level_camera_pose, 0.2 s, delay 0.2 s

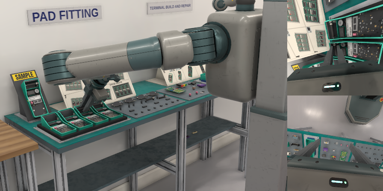R 377 357 1840, 0 100 0, -72 0 -70, 128. L -271 523 1523, -44 77 47, 52 64 -56, 16. Base. Camera 572, 0 30 96, 100 1 0
R594589710500600500428500430128 L432631631456577547552564444016 B500500500

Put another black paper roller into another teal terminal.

L442625635460581543555559441016
